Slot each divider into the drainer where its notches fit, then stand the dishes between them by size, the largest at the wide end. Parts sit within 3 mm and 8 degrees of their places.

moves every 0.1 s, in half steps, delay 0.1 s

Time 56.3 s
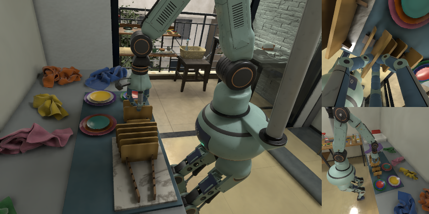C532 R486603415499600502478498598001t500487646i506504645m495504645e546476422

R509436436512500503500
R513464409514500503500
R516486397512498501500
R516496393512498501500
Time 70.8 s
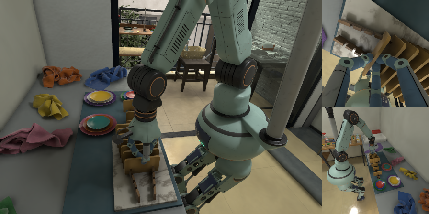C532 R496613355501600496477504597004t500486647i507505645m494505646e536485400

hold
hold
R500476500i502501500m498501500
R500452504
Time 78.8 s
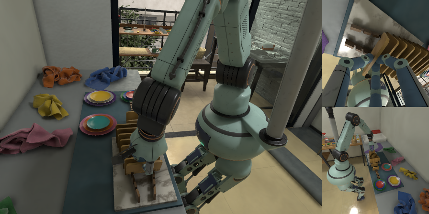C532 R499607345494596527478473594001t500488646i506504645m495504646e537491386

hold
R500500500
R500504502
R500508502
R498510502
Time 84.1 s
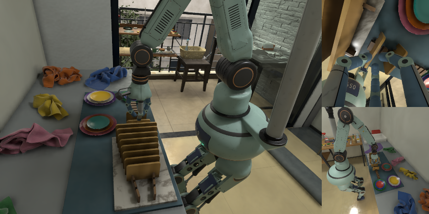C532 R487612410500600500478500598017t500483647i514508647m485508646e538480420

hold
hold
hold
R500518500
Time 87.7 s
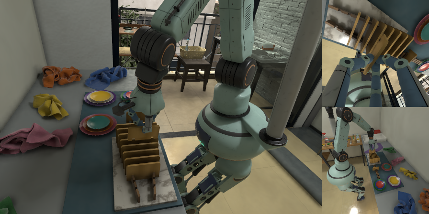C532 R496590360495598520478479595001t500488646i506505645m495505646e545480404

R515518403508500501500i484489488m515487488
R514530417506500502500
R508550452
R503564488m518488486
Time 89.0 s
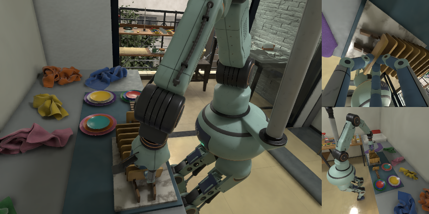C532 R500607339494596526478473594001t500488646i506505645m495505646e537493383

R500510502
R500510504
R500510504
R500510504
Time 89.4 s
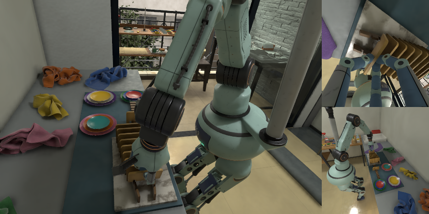C532 R500609339493596526479473594001t500488646i506505645m495505646e537494382

R500510504
R500508502
R500506498
R500504496
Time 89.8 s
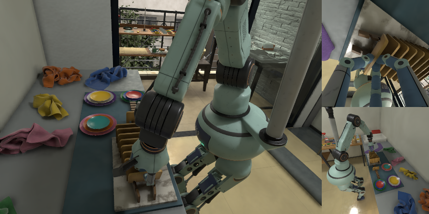C532 R500611340493596526479473594001t500488646i506505645m495505646e536494382

R500502494
R500502496498500500500
R500502502492500497500
R499500508484500497500
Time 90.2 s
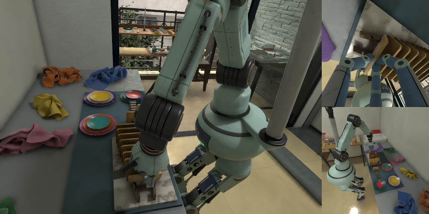C532 R500612339493596526479473594002t500488646i506505645m495505646e536495381

R497500512478500496500
R497502514478500496500
R497504512478500494500
R499506512478500494500
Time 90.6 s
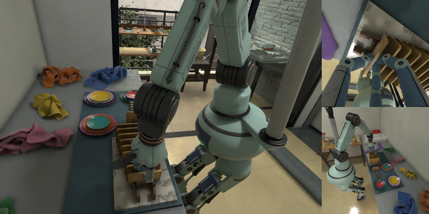C532 R500612341495599514479485597002t500488646i506505645m495505646e536491387

R499506512480500495500
R499506512482500495500
R498508506488500497500
R498508502t500512494i488492492m513491491
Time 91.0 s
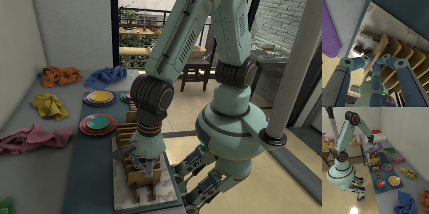C532 R499614343500600498478502598001t500488646i506505645m495505646e536488393

R500506498t500504498i496497498m505497497
R502504496t500499500i501500500m499501500
Rt500497500i503502500m497502500
Ri502501500
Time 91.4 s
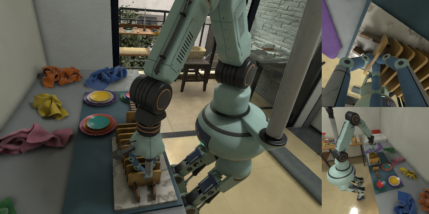C532 R499615343500600496478504598003t500487647i506505645m495505646e535488393

hold
hold
R500476502t500499500i502501500m498501500
R500452504
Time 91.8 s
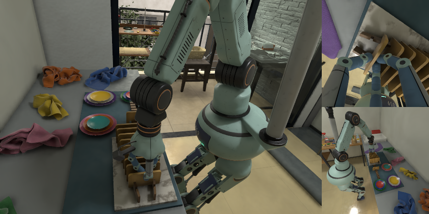C532 R499615343500600496478504598008t500485647i508507645m492507646e535489393

R497436518i503501500m496501500
R493434536502500500500i503501501m496501501
R489454565i503501502m496501501
R483478591
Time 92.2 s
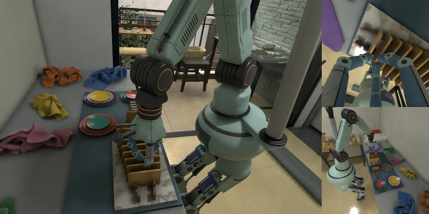C532 R499604346500600496478504598012t500484647i511507645m489508646e541483400

R483492601502500500500i502500501m498500500
R482498603
R482500603504500500500
R482500603
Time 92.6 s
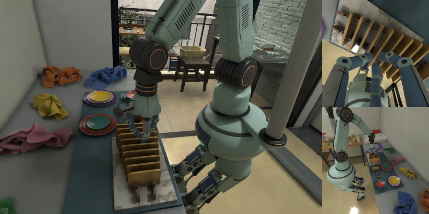C532 R495600365500600496478504598016t500484647i513508647m486509647e545478411

R482500603
R482500603
R481500601504500500500
R480502603
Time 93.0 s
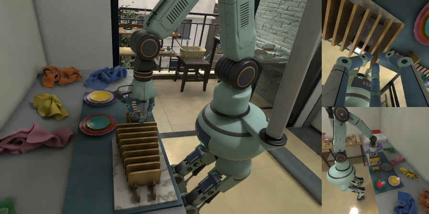C532 R491600391500600497478503598016t500484647i514508647m486508646e548476418

R480506603
R483514601504498500500
R483532593
R486550581
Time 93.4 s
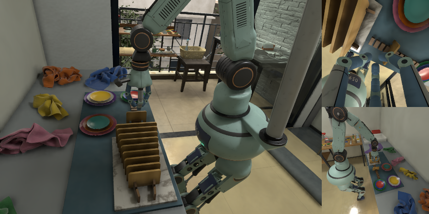C532 R487600410500600498478502598016t500484647i514508647m486508646e547476422

R490558553
R494554528
R497532512
R498510502502500500500
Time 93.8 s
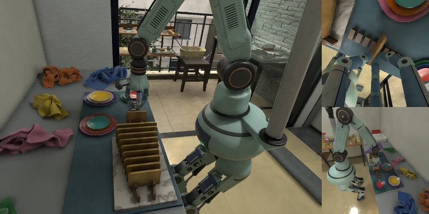C532 R484612426500600499478501597016t500484647i514508647m486508646e537480425

R500502500
hold
hold
hold
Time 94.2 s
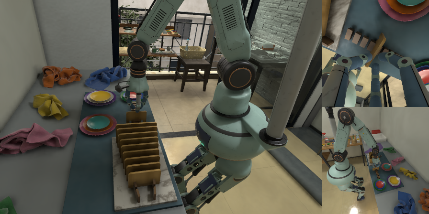C532 R484614426500600500478500597016t500484647i514508647m486508646e536481425

hold
hold
hold
R500518500
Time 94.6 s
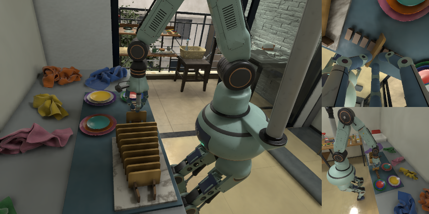C532 R484614426500600500478500597016t500484647i514508647m486508646e536481425

R498532498t500505500i495497500m504498500
R498526498
R500514500t500505500i495497500m504497500
Rt500500499i500500499m504497500
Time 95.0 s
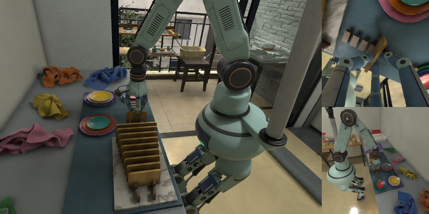C532 R484618426500600500478500597011t500487647i511507647m488507647e532483425

Rt500500499m504497500
Rm505497499
Rt500505498i496497498m504497497
Rt500511495i488492494m510493493
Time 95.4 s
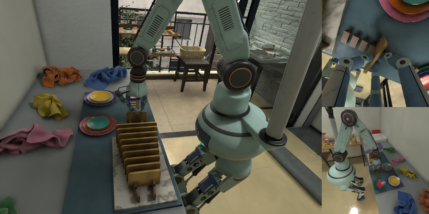C532 R484619426500600500478500597008t500486647i511507646m492506647e531483425

Rt500517491i482489488m515489488
R498496500t500517491i483489489m516488488
R498482500i485489490
R500464500i484489489m516489488
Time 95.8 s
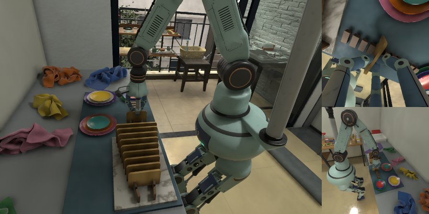C532 R484619426500600500478500597002t500488646i506505645m494505645e532483425

R502440496502500500500
R503424488504500500500
R504414474506500500500
R507414458506500500500
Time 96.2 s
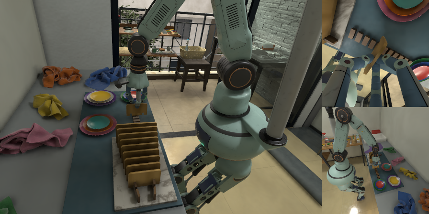C532 R484607425500600501478499597002t500488646i505505645m494505645e542478424

R511436433508500503500
R514460413508500503500
R517482403508500501500
R517494399508500501500
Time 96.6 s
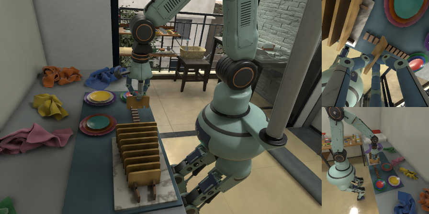C532 R487592411498600507478492597002t500488646i505505645m494505645e553474422

R518500395506500500500
R518502397504500500500
R518502397506500500500
R520502397506500500500
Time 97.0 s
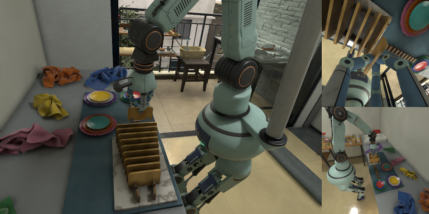C532 R490591391497599513478487597002t500488646i505505645m494505645e551475417

R520502397506500502500
R518502395506500502500
R518502397506500500500
R517502399504500500500
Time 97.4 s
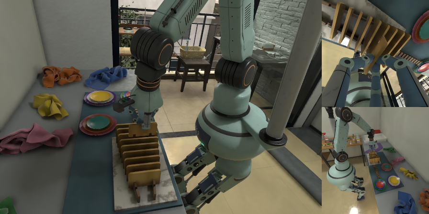C532 R495591366495598519478480595002t500488646i505505645m494505645e546479407

R517504399506500500500
R517506399506500500500
R517514403506500502500
R514526417504500502500
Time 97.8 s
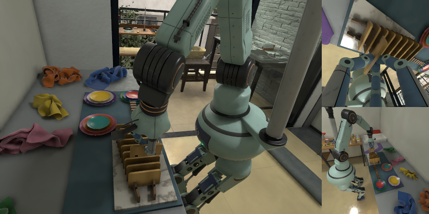C532 R499592344495597525478475594002t500488646i505505645m494505645e542486392

R508548452502500500500
R503566488
R500562504
R500544506
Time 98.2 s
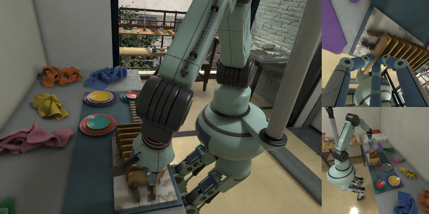C532 R502602332494596527478472594002t500488646i505505645m494505645e539494380

R500522504
R500508502
hold
hold
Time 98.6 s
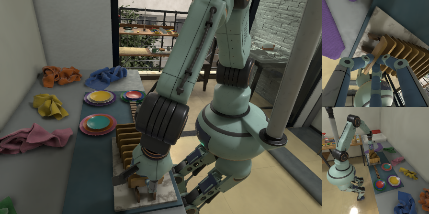C532 R502608333494596527478472594002t500488646i505505645m494505645e537496379

hold
R500502500498498502500
R500506500498498504500
R500508502
R500510504
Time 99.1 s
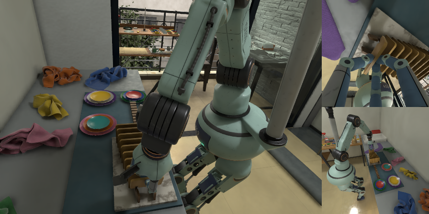C532 R501609333492596526478473594002t500488646i505505645m494505645e537495379

R500510504
R500510502
R500508502
R500508502
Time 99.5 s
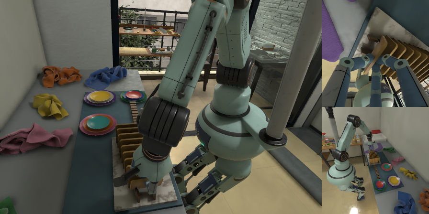C532 R501611334492596526478473594002t500488646i505505645m494505645e537496379

R500508504
R498508502
R498506498
R500504496
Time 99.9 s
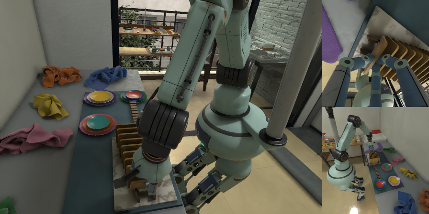C532 R501613334492596526478473594002t500488646i505505645m494505645e536497378

R502502494
R502502496498500500500
R500502502490500499500
R497502510482500497500
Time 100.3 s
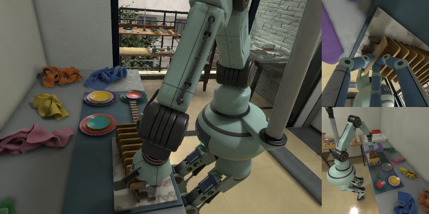C532 R501613333492596526478473594002t500488646i505505645m494505645e536497378

R497502514478500494500
R499504512478500494500
R499504512478500496500
R499504512476500494500
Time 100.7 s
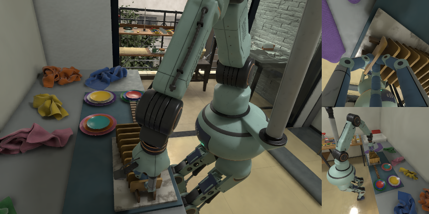C532 R501614335495599513477486596002t500488646i505505645m494505645e536493384

R497506512476500494500
R497508508484500497500
R500510504t500515492i485490489
R500508500t500507496i493495495m508495495
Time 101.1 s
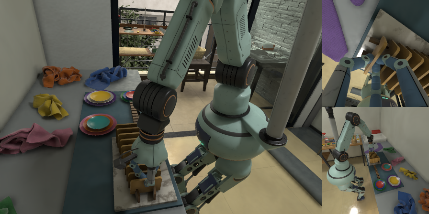C532 R500615337498600497477503597002t500488646i505505645m494505645e536490390

R500504498t500499500i501500500m499500500
Rt500498500i502501500m498501500
R500502498t500498500i502501500m498501500
hold
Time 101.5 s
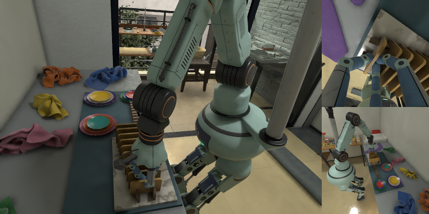C532 R501616337499600495477504597004t500487647i506506645m493506645e535490390

hold
R500496500
R502476502t500495500i508504501m491504501
R502454504i509504501m489505501
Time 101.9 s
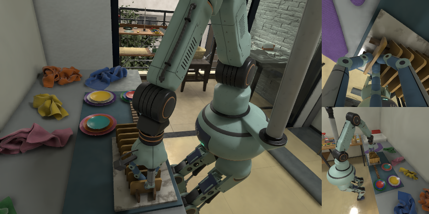C532 R501616337499600496477504597007t500485647i508507645m492506645e535490389

R499436520498504500500i508503501m492503501
R495434540496508500500i504501501
R491454570494512500500
R487478593494512500500
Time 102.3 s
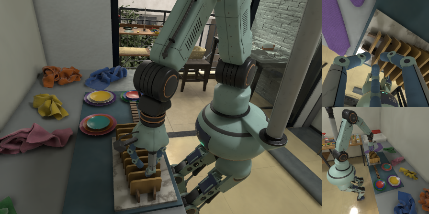C532 R500604341498600494480506598023t500480647i516510646m483510646e541484398

R486492605494512500500
R488498605496512500500
R488500607496510500500
R486500605496510500500
